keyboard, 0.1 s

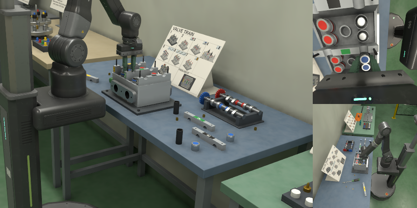R -95 553 1839, 0 100 0, -82 0 -57, 29. Base. Camera 695, 2 36 93, 100 -5 0

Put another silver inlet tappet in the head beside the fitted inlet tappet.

> f1 x29
